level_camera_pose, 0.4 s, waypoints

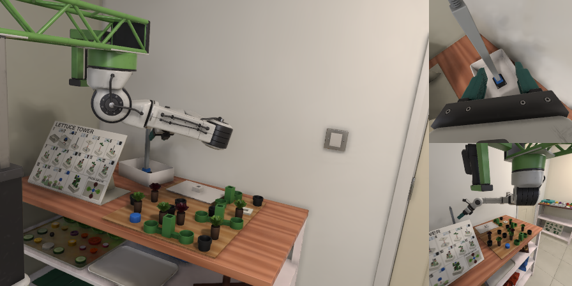R -244 346 1592, -40 58 71, 87 0 49, 58. Base. Camera 570, 2 21 98, 100 -10 0
R439586648460558571587500549058 B500500500

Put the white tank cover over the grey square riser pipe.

R452586642497558581600500504058
